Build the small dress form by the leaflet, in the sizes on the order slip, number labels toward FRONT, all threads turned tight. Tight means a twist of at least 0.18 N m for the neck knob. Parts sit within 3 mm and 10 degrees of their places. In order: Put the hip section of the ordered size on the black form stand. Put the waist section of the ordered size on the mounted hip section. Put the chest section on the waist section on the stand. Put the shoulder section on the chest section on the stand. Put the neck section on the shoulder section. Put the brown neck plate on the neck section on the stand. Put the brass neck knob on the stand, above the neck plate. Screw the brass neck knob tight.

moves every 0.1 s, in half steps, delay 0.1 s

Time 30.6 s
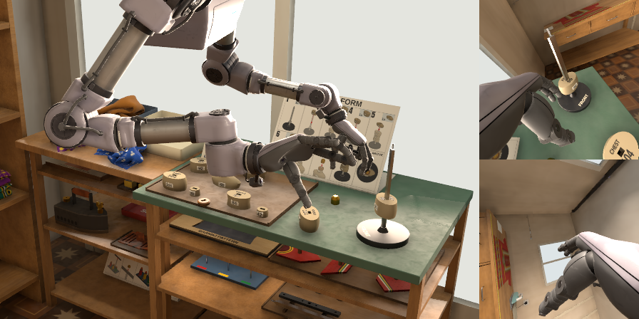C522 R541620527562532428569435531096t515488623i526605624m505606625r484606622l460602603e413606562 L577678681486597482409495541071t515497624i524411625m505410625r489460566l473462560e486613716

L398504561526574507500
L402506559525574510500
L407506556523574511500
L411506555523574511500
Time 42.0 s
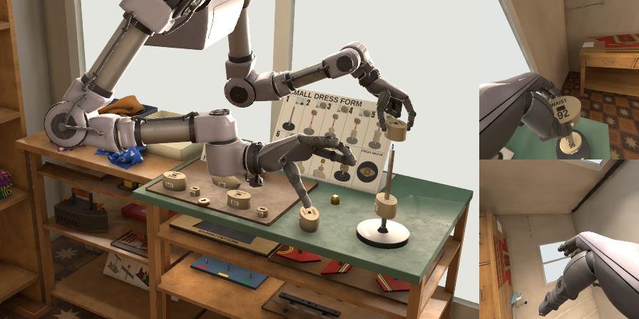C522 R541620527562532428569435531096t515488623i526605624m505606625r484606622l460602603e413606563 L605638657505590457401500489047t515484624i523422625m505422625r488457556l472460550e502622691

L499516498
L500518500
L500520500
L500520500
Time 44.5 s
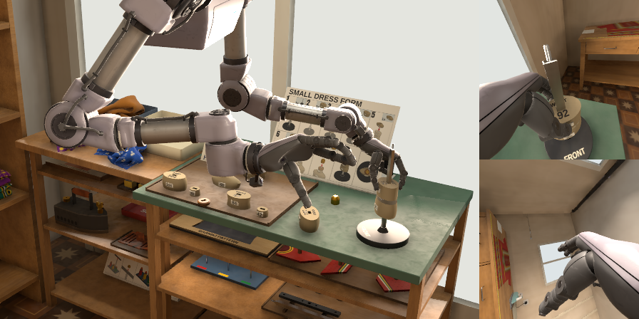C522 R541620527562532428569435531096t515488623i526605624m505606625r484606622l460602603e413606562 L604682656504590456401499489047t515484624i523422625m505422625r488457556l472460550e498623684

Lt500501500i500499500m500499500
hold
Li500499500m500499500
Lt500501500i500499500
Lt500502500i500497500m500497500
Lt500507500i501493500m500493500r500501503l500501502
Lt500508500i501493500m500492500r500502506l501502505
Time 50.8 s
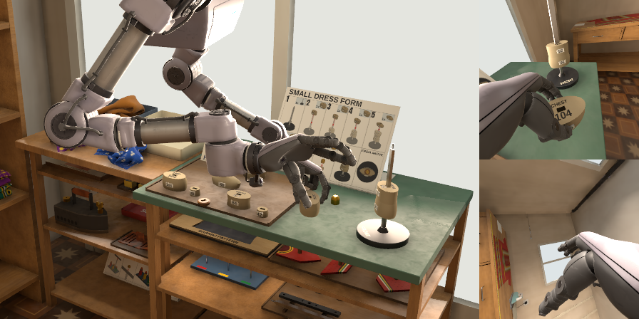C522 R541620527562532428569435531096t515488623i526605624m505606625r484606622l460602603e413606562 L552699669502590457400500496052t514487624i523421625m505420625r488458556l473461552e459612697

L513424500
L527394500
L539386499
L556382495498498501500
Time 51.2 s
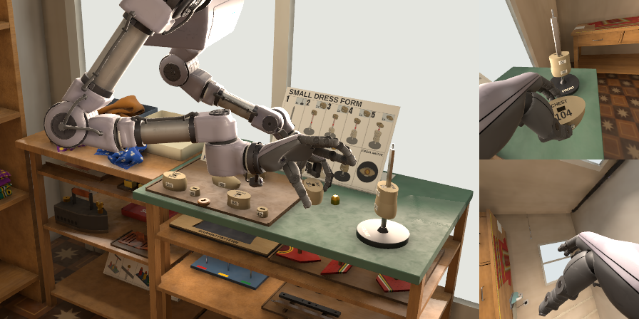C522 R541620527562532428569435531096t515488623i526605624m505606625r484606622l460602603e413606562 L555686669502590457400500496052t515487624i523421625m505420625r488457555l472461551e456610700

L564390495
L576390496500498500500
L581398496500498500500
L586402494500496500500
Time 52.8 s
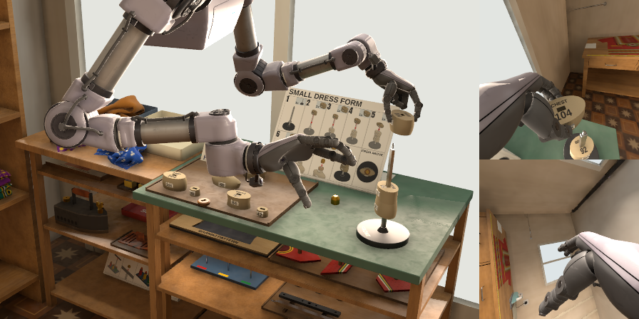C522 R541620527562532428569435531096t515488623i526605624m505606625r484606622l460602603e413606562 L611634666505590456401500489052t515487624i523421625m505420625r488457555l472460551e509618705

L479504470
L471508459
L472510460
L479510470
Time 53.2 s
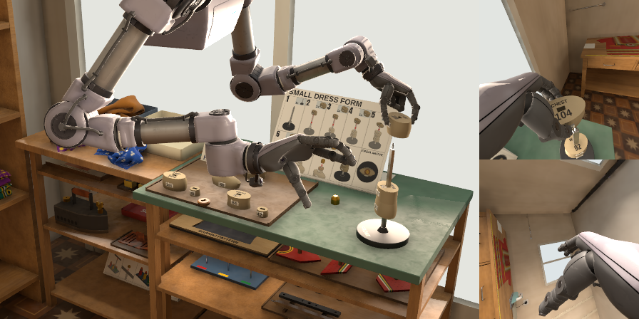C522 R541620527562532428569435531096t515488623i526605624m505606625r484606622l460602603e413606562 L607635661505590456401500489052t515487624i523421625m505420625r488457555l472460551e506621697

L486512480
L496514491
L498516496
L501516502
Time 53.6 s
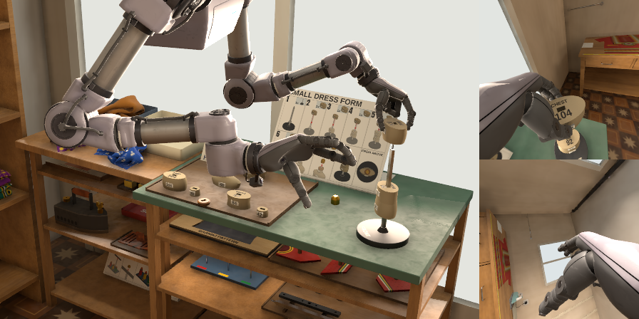C522 R541620527562532428569435531096t515488623i526605624m505606625r484606622l460602603e413606562 L604638656505590456401500489052t515487624i523421625m505420625r488457555l472460551e502623689

L501518502
L500520500
L500520500
L500518500
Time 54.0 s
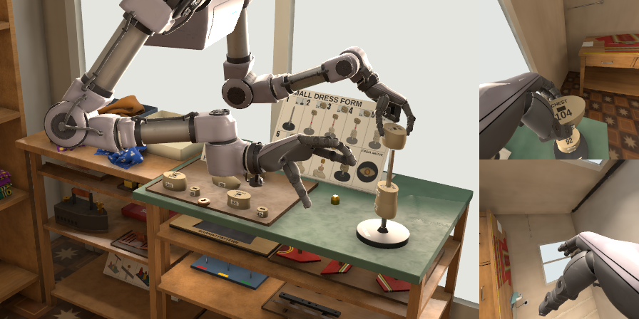C522 R541620527562532428569435531096t515488623i526605624m505606625r484606622l460602603e413606562 L604641656505590456401500489052t515487624i523421625m505420625r488457555l472460551e500623689

L500514500
L500512500
L500510500
L500506500
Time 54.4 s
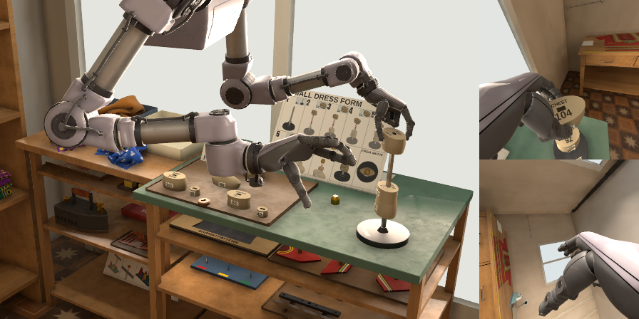C522 R541620527562532428569435531096t515488623i526605624m505606625r484606622l460602603e413606562 L604645656505590456401500489052t515487624i523421625m505420625r488457555l472460551e499623689

hold
hold
L501520502
L500544500
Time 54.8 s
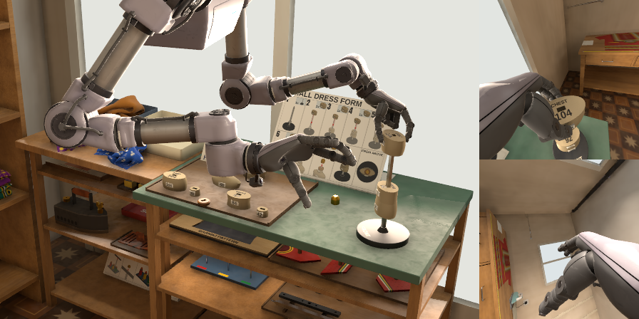C522 R541620527562532428569435531096t515488623i526605624m505606625r484606622l460602603e413606562 L604646656505590456401500489052t515487624i523421625m505420625r488457555l472460551e499623689

L500566500
L500578500
L498582501
L498578501
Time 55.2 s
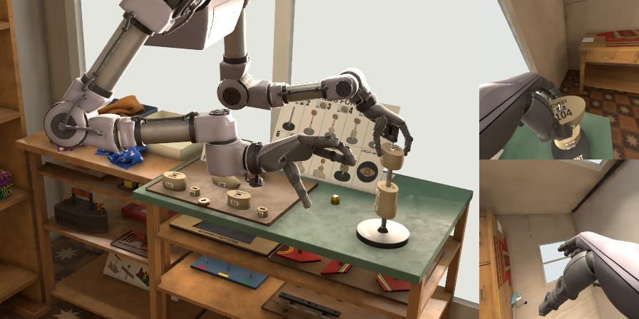C522 R541620527562532428569435531096t515488623i526605624m505606625r484606622l460602603e413606562 L604658656505590456401500489052t515487624i523421625m505420625r488457555l472460551e497623688

L500564500
L500544500t501477496i499512498m500512497l500499500
L500522500t500492500i500504500m500504500
Lt500501500i500499500m500499500l500501500
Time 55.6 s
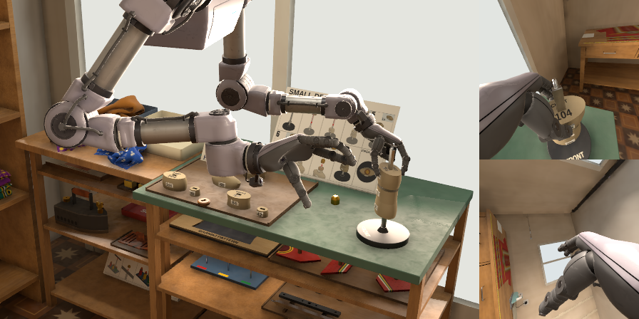C522 R541620527562532428569435531096t515488623i526605624m505606625r484606622l460602603e413606562 L604671656505590456401500489052t515487624i523421625m505420625r488457555l472460551e497623686

Ll500501500
Li500499500m500499500
Lt501500500i500499500m500499500
Lt500502500i500497500m500497500
Lt500507500i501493500m500493500r500501503l500501502
Lt500508500i501491500m500492500r500501505l500501504
Lt500505500i501495500m500495500r500501505l501502505
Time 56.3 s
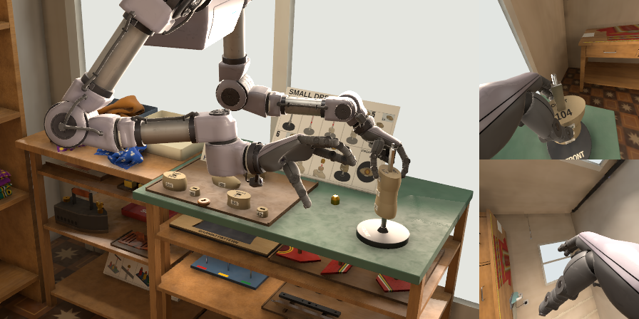C522 R541620527562532428569435531096t515488623i526605624m505606625r484606622l460602603e413606562 L604672656505590456401500489061t515492625i524416626m505415626r488457556l472461551e497623686

Lm500499500r500501505l500501505
Lt500499500r500501505l500500505
Lr500501505
Ll500500502
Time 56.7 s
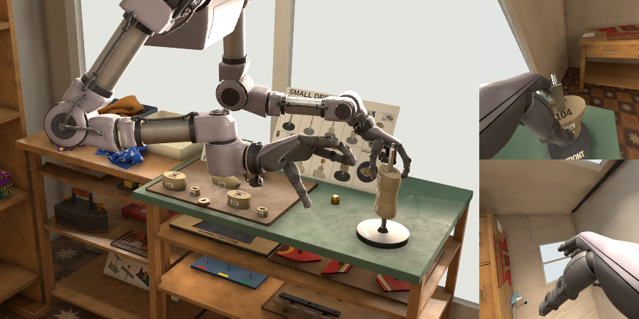C522 R541620527562532428569435531096t515488623i526605624m505606625r484606622l460602603e413606562 L604672656505590456401500489071t515496625i524411625m505410626r489459563l473463557e497623686

hold
hold
L491472522506502499500
L479446548515508499500
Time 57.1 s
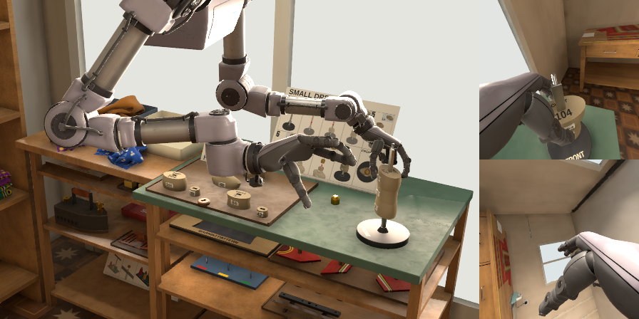C522 R541620527562532428569435531096t515488623i526605624m505606625r484606622l460602603e413606562 L604672656505590456401500489070t515496625i524411625m505411626r489460566l473463559e497623686

L457446572532518498500
L438466584547530497500
L422490582559538498500
L421506579564542498500
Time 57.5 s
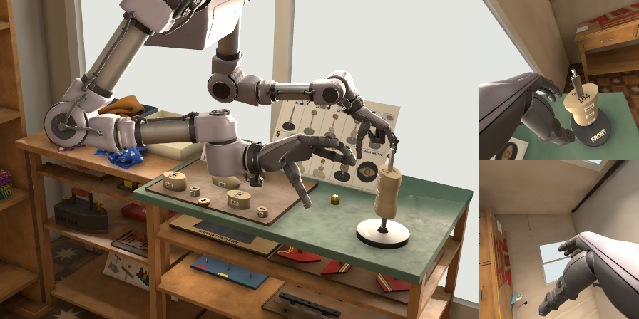C522 R541620527562532428569435531096t515488623i526605624m505606625r484606622l460602603e413606562 L594663672502598481400503505070t515496625i524411625m505411626r489460566l473463559e490621698

L422518572563544501500
L423522571563546505500
L426522567563548505500
L429520564562550508500
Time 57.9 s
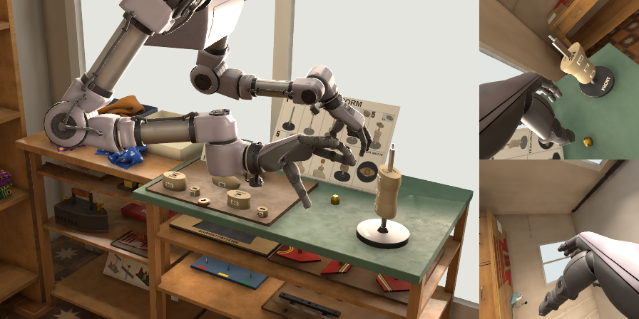C522 R541620527562532428569435531096t515488623i526605624m505606625r484606622l460602603e413606562 L578666689502597525407493536070t515496625i524411625m505411626r489460566l473463559e478617705

L433518559558548509500
L437516558559548511500
L437514558558552514500
L440512554557552517500
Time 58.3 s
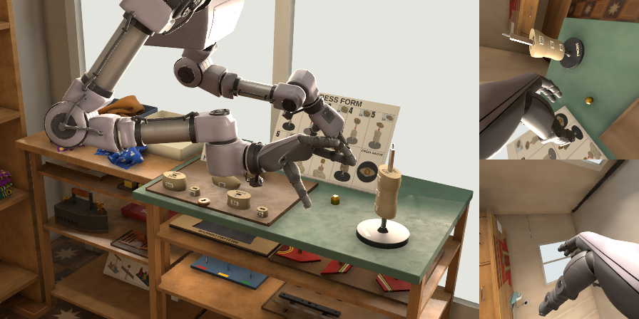C522 R541620527562532428569435531096t515488623i526605624m505606625r484606622l460602603e413606562 L564669703512578561425467558070t515496625i524411625m505411626r489460566l473463559e466612706

L445510551555552517500
L447508546554552518500
L448508543554554520500
L453506541553554521500
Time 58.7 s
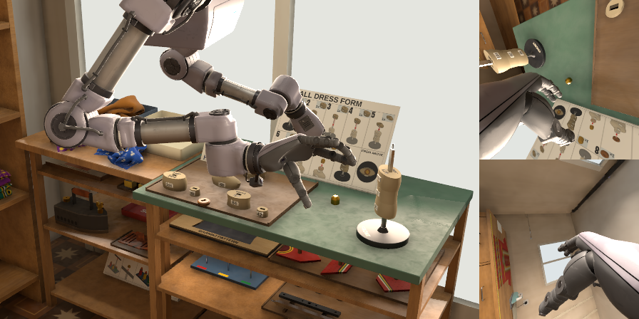C522 R541620527562532428569435531096t515488623i526605624m505606625r484606622l460602603e413606562 L553670714531553579455435561070t515496625i524411625m505411626r489460566l473463559e456607707

L455504535551554522500
L457504534550554525500
L460506528548554525500
L464506527549554527500
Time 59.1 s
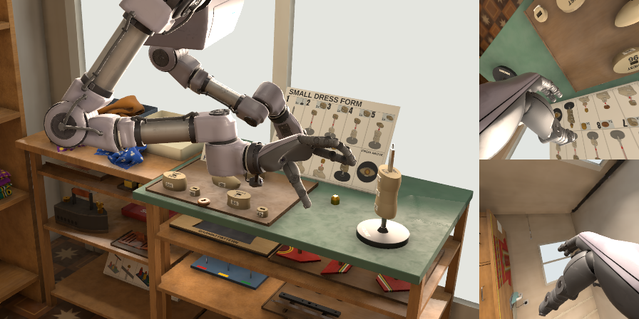C522 R541620527562532428569435531096t515488623i526605624m505606625r484606622l460602603e413606562 L545670722555532577489411544070t515496625i524411625m505411626r489460566l473463559e448601708

L462508523549556527500
L463508520547554528500
L464510518545554529500
L467512514544556532500
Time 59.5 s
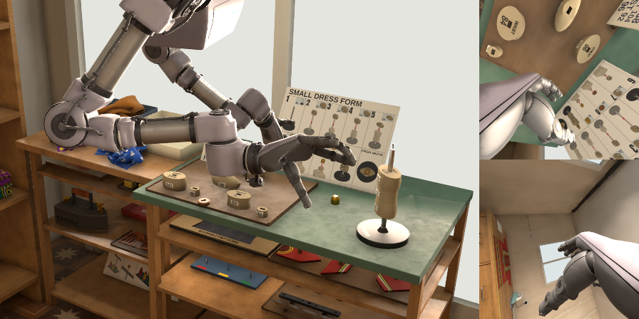C522 R541620527562532428569435531096t515488623i526605624m505606625r484606622l460602603e413606562 L538671726578521559519402509070t515496625i524411625m505411626r489460566l473463559e443596709

L466514512544554532500
L467516510544554532500
L464518509543554533500
L464520509541556533500
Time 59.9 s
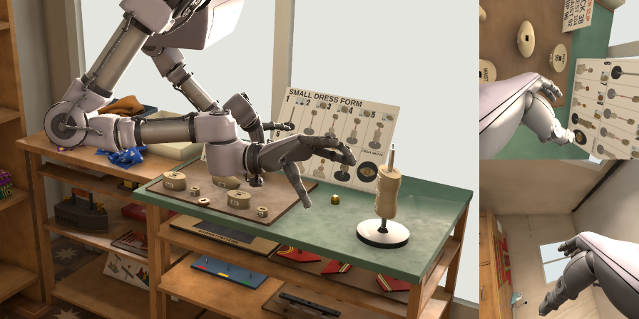C522 R541620527562532428569435531096t515488623i526605624m505606625r484606622l460602603e413606562 L532674727591526533536413467070t515496625i524411625m505411626r489460566l473463559e439592711

L461524508541556533500
L461526508542556535500
L459528507540556536500
L459528507538556537500
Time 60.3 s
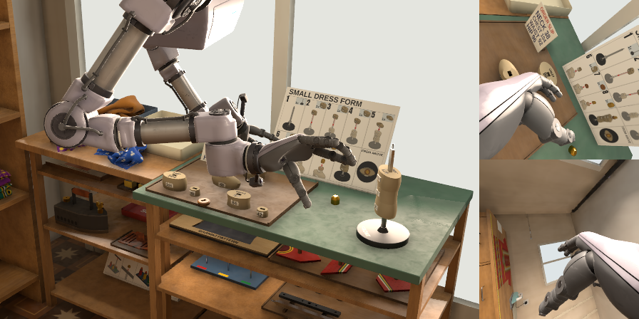C522 R541620527562532428569435531096t515488623i526605624m505606625r484606622l460602603e413606562 L524680727590543506534437430070t515496625i524411625m505411626r489460566l473463559e438588714

L454530507538556537500
L453532508537556535500
L450534511537556535500
L447534515536558538500t500499500i500501500m500501500
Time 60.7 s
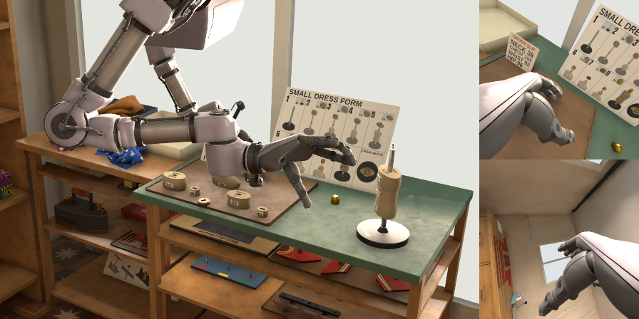C522 R541620527562532428569435531096t515488623i526605624m505606625r484606622l460602603e413606562 L514687728574566487513467406070t515496625i524411625m505411626r489460566l473463559e437584717

L445534516535558536500t500497500i500502500m500502499
L443534516534558537500t500499500i500501500m500501500
L441534520534558537500t500497500i500501500m500502500
L440534523532556538500t500501500m500499500
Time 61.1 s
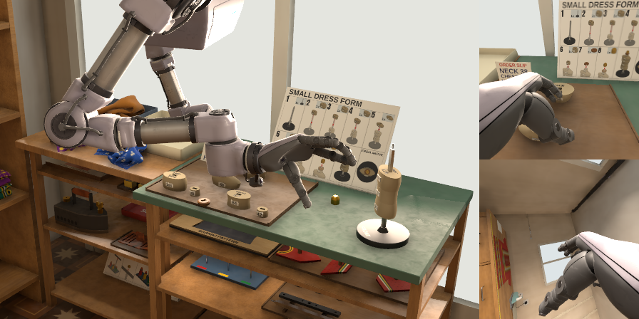C522 R541620527562532428569435531096t515488623i526605624m505606625r484606622l460602603e413606562 L501695731546587481478491403067t515494625i524412625m505412625r489460566l473463559e438582721

L448532521527548532500
L461528517520536523500m500499500
L478516509511520514500
L492506502i500499500
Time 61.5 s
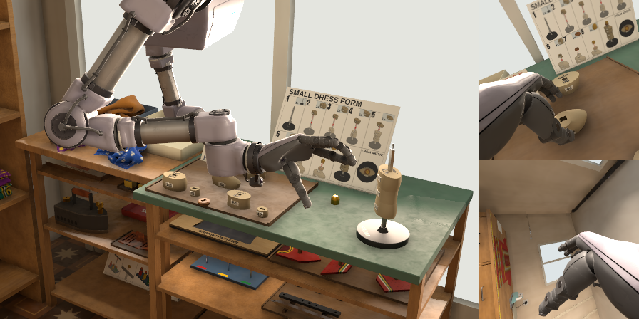C522 R541620527562532428569435531096t515488623i526605624m505606625r484606622l460602603e413606562 L490702735522597487449500414068t515495625i524412625m505411625r489460566l473463559e440582723

hold
hold
L500516500
L498530501
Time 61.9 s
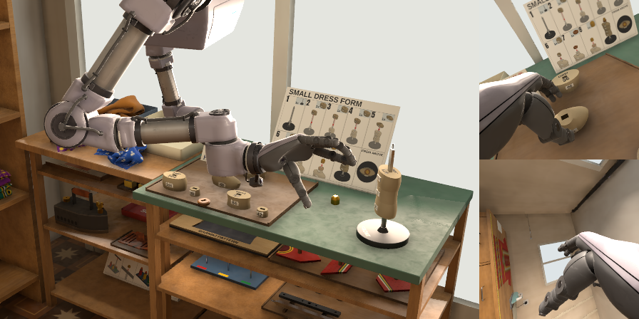C522 R541620527562532428569435531096t515488623i526605624m505606625r484606622l460602603e413606562 L490702735521597487448500414068t515495625i524412625m505411625r489460566l473463559e440582723

L499540498
L500542500
L500538500
L500530500t500499500i500501500m500502500
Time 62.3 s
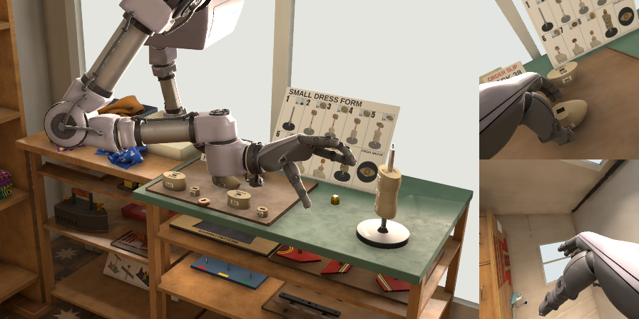C522 R541620527562532428569435531096t515488623i526605624m505606625r484606622l460602603e413606562 L490711735521597487449500414068t515495625i524412625m505411625r489460566l473463559e443588721

L498516501t500495500i500505500m500505500
L500506500t500492500i499508500m500508500
Lt500490500i499510500m500510500
L500500500t500489500i499511500m500511500
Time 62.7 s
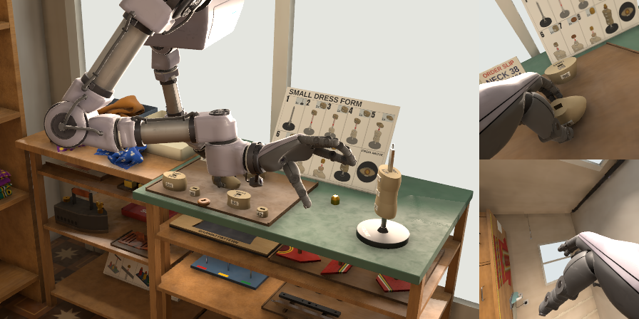C522 R541620527562532428569435531096t515488623i526605624m505606625r484606622l460602603e413606562 L490714735521597487449500414057t515489625i524417625m505417625r489460566l473463559e446592720

Lt500490500i499511500m500512500
Lt500502500i500505500m500501500
Lt501491498i500503499m500504498r500500499
Lt502479496i500507498m500508497r500500497l500500498
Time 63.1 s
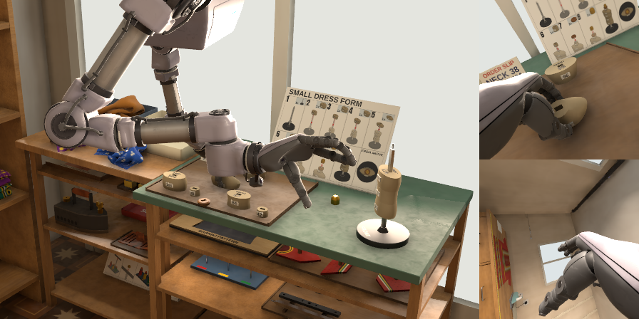C522 R541620527562532428569435531096t515488623i526605624m505606625r484606622l460602603e413606562 L490714735521597487449500414047t515487625i523425626m505424626r489460566l473463559e446592720

Lt502469493i499511498m500512496
L500498500i499513497m500513496r500500497l500500497
L500492500t502471493i499516497m500516496r500500497
L500484500l500500498
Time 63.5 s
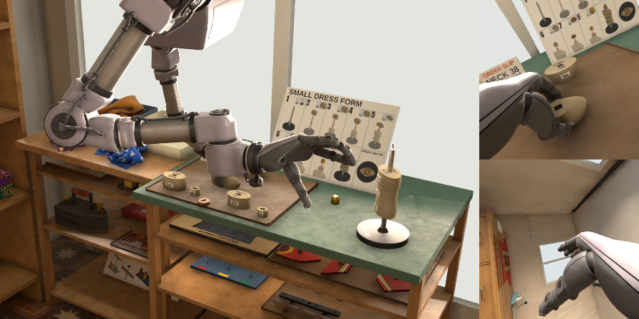C522 R541620527562532428569435531096t515488623i526605624m505606625r484606622l460602603e413606562 L490714735521597487449500414044t514483624i523425625m505424625r489460562l473463557e445592720

L501470502t503471493i499515497r500500497l500500498
L501458502r500499497l500500498
L498450501
L500450500r500499497l500499498
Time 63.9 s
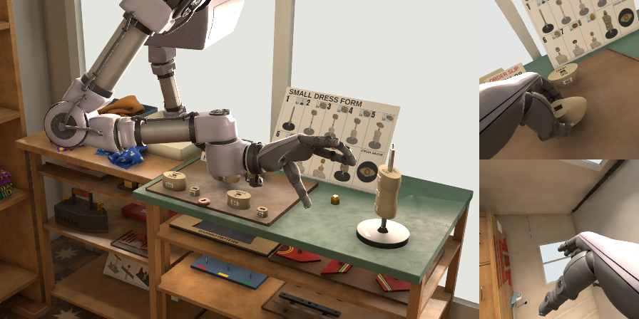C522 R541620527562532428569435531096t515488623i526605624m505606625r484606622l460602603e413606562 L490707735521597487449500414044t514484624i523426625m505425626r488459559l473463554e442587721

L502468499
L502488499
Lt504470492r500499499l500499498
hold
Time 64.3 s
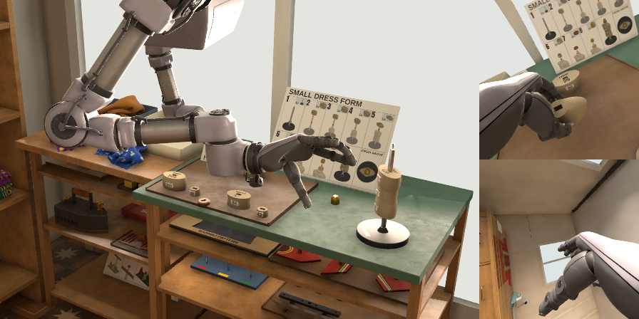C522 R541620527562532428569435531096t515488623i526605624m505606625r484606622l460602603e413606562 L490701735521597487449500414044t514484624i523426625m505425626r488458556l473462553e439581724

L504498500499498498500
L530488497494486487500
L558476492486472476500
L584466490476458465500
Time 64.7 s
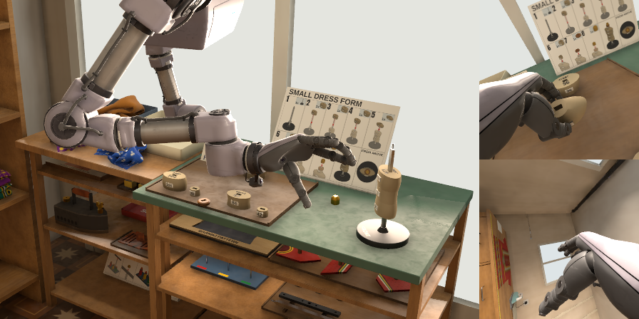C522 R541620527562532428569435531096t515488623i526605624m505606625r484606622l460602603e413606562 L494699735527595486454500411044t515484624i523425625m505425626r488457556l472461551e439581724

L594462492472450460500
L598460492469446455500
L597460493469446455500
L589458496467448456500
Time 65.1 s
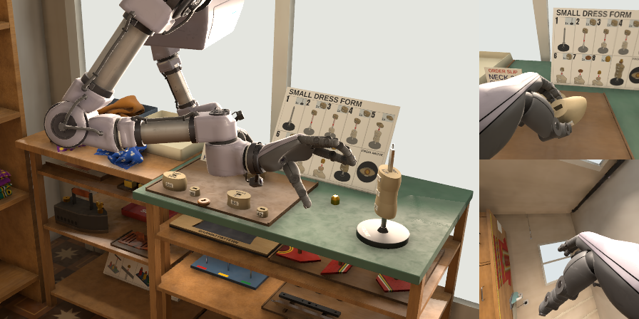C522 R541620527562532428569435531096t515488623i526605624m505606625r484606622l460602603e413606562 L514691733558579483486489402044t515484624i523425625m505425626r488457556l472461551e441584723

L586456498467448456500
L581456498466448457500
L575458499466450457500
L572458501464450458500
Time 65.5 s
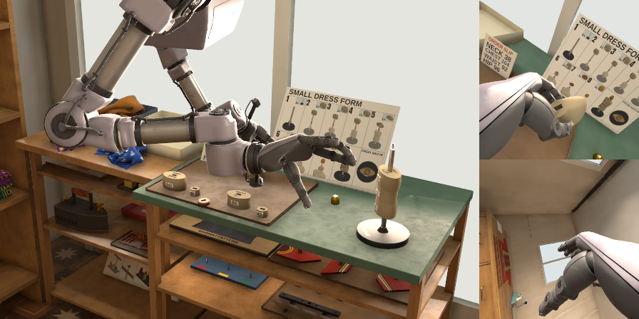C522 R541620527562532428569435531096t515488623i526605624m505606625r484606622l460602603e413606562 L532681733584554493516465408044t515484624i523425625m505425626r488457556l472461551e444589722

L568458502464450458500
L563460501462450459500
L558462501461452457500
L555464500459452458500
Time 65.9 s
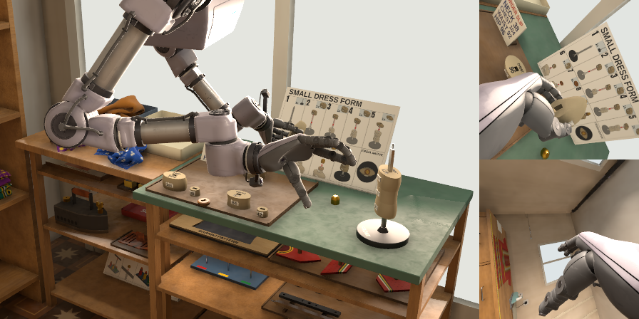C522 R541620527562532428569435531096t515488623i526605624m505606625r484606622l460602603e413606562 L547672734595528515530435430044t515484624i523425625m505425626r488457556l472461551e449594720

L551464500460452459500
L548466499460452459500
L547470495458452460500
L544472494457454461500
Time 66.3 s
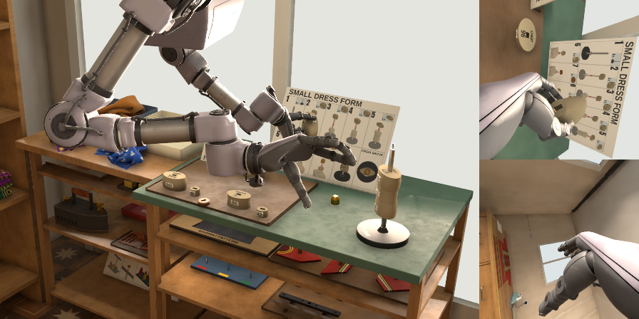C522 R541620527562532428569435531096t515488623i526605624m505606625r484606622l460602603e413606562 L557664735590508543525411463044t515484624i523425625m505425626r488457556l472461551e454600718

L542474491457454463500
L541476489457452461500
L539478485457454463500
L540480481455454462500
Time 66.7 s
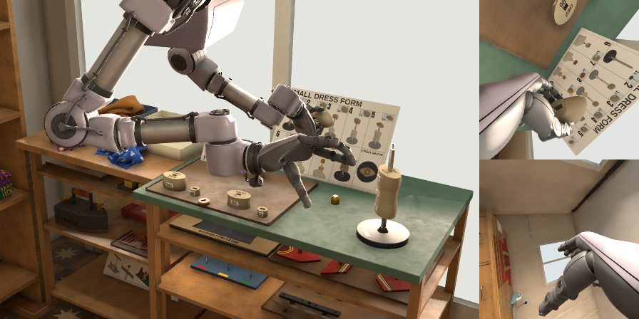C522 R541620527562532428569435531096t515488623i526605624m505606625r484606622l460602603e413606562 L565659734572503569506400498044t515484624i523425625m505425626r488457556l472461551e461605716

L539482479453454463500
L539482474451454464500
L537484471453454467500
L539484465451454468500
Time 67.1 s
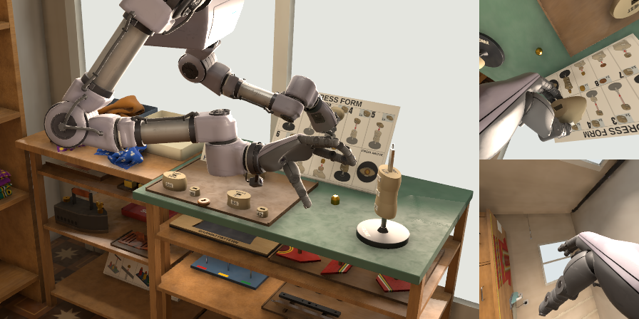C522 R541620527562532428569435531096t515488623i526605624m505606625r484606622l460602603e413606562 L572655730548514587475407529044t515484624i523425625m505425626r488457556l472461551e469610713

L539484461451454468500
L542484457449454469500
L543482452449454469500t502471493m500515495l500499500
L545480447448454470500
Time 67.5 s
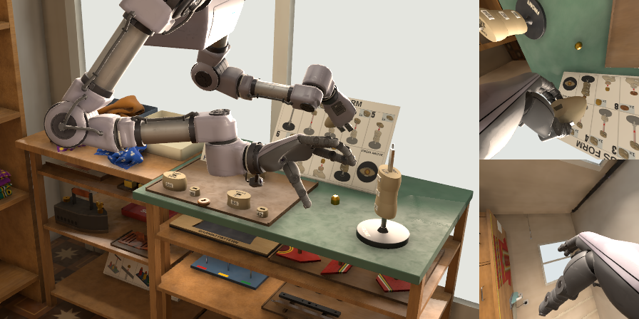C522 R541620527562532428569435531096t515488623i526605624m505606625r484606622l460602603e413606562 L579653722524538589444430545044t515484624i523425625m505425626r488457556l472461551e478615709

L543480446447456474500
L544478440446456475500
L546476435444456476500
L548472430443456479500
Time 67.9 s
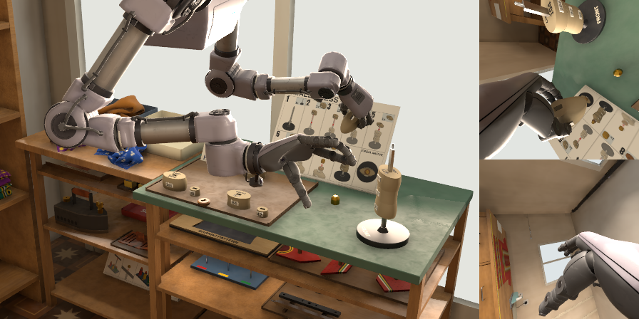C522 R541620527562532428569435531096t515488623i526605624m505606625r484606622l460602603e413606562 L588650709507567574419460543044t515484624i523425625m505425625r488457556l472460551e488619704

L549468427441456480500
L549464427440458482500
L547462424439460485500
L549458418438460488500
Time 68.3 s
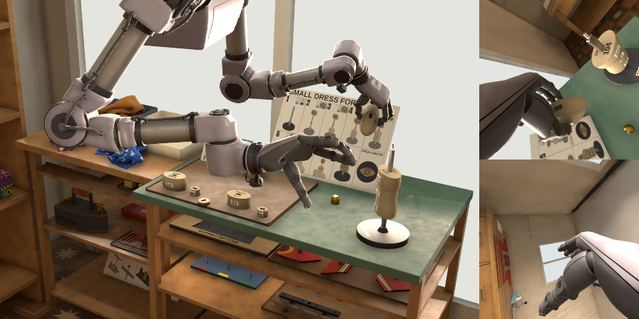C522 R541620527562532428569435531096t515488623i526605624m505606625r484606622l460602603e413606562 L597644693499591541404487526044t515484624i523425625m505425625r488457556l472460551e499621698

L548460416437460490500
L546462417437462493500
L543470419437464495500
L531498436450472498500
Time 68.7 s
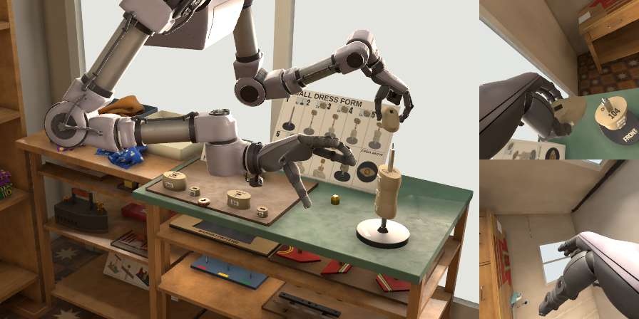C522 R541620527562532428569435531096t515488623i526605624m505606625r484606622l460602603e413606563 L607636674500600497400500501044t515484624i523425625m505425625r488457556l472460551e509621692

L520522455466482499500
L508524480482492500500
hold
hold
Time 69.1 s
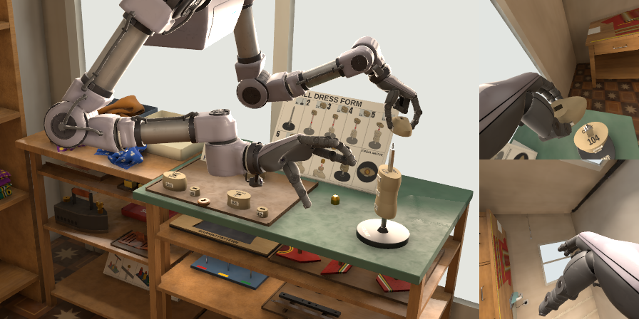C522 R541620527562532428569435531096t515488623i526605624m505606625r484606622l460602603e413606562 L611639665502597476401499489044t515484624i523425625m505425625r488457556l472460551e511622688

L500500500
L498500496
L490502485
L480502472
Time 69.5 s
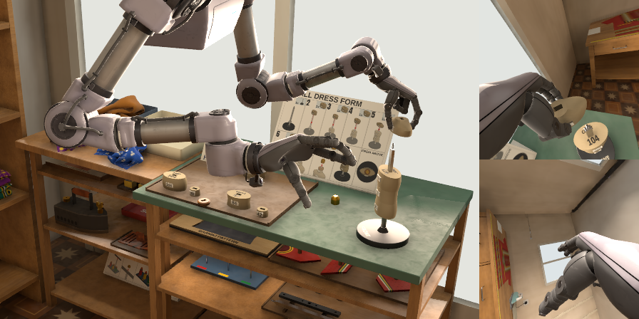C522 R541620527562532428569435531096t515488623i526605624m505606625r484606622l460602603e413606562 L611639665502597476401499489044t515484624i523425625m505425625r488457556l472460551e511622688

L473506462
L473508462
L479512470
L486514480
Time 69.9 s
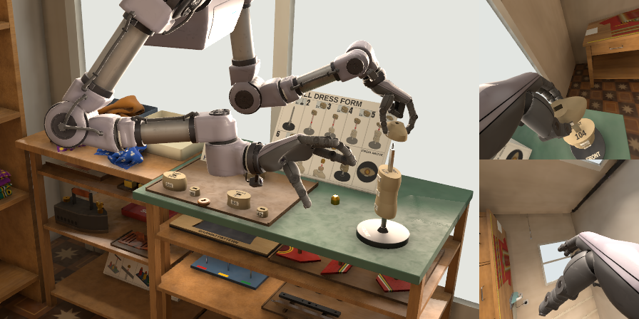C522 R541620527562532428569435531096t515488623i526605624m505606625r484606622l460602603e413606562 L605640657502597476401499490044t515484624i523425625m505425625r488457556l472460551e506623678

L494514492
L498516496
L500518500
L500518500
